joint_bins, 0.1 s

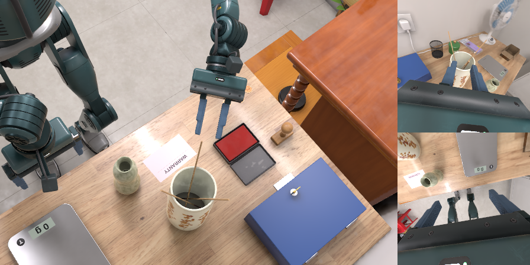R joints 123 23 -106 71 -60 98 -134, 514 -128 276, 0 0 -100, 0 -100 0, 110. L joints 125 47 -126 86 -22 24 -49, 636 169 281, 62 -68 -40, -74 -67 0, 32. Torso joints 409. Camera 871 -144 1120, -27 32 -91, 61 79 10

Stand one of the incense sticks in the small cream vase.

128 128 128 128 128 128 128 255 125 125 130 127 128 125 128 74 128
